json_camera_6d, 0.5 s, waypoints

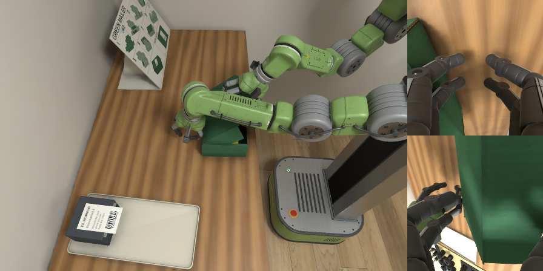R 96 -105 900, -50 46 73, 86 31 40, 117, tips 18 -30 140, 18 103 128, -18 103 128, -18 -42 146. L -59 -16 971, -17 35 92, -96 -27 -7, 26, tips 19 21 146, 18 -21 146, -18 -21 147, -18 21 146. Base. Camera 867, 0 -55 -83
{"right": {"position": [0.096, -0.105, 0.900], "rotation": [0.044, -0.832, 0.553, 0.863, 0.310, 0.398], "gripper": 0.117, "thumb": [0.018, -0.030, 0.140], "index": [0.018, 0.103, 0.128], "middle": [-0.018, 0.103, 0.128], "ring": [-0.018, -0.042, 0.146]}, "left": {"position": [-0.059, -0.016, 0.971], "rotation": [-0.222, 0.899, -0.377, -0.961, -0.268, -0.074], "gripper": 0.026, "thumb": [0.019, 0.021, 0.146], "index": [0.018, -0.021, 0.146], "middle": [-0.018, -0.021, 0.147], "ring": [-0.018, 0.021, 0.146]}, "base": [0.000, 0.000, 0.000]}

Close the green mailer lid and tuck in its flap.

{"right": {"position": [0.108, -0.143, 0.840], "rotation": [0.043, -0.832, 0.552, 0.926, 0.241, 0.291], "gripper": 0.118, "thumb": [0.018, -0.030, 0.140], "index": [0.018, 0.103, 0.129], "middle": [-0.018, 0.103, 0.128], "ring": [-0.018, -0.042, 0.146]}, "left": {"position": [-0.059, -0.015, 0.971], "rotation": [-0.222, 0.899, -0.377, -0.960, -0.268, -0.075], "gripper": 0.025, "thumb": [0.019, 0.021, 0.146], "index": [0.018, -0.021, 0.146], "middle": [-0.018, -0.021, 0.146], "ring": [-0.018, 0.021, 0.146]}, "base": [0.000, 0.000, 0.000]}
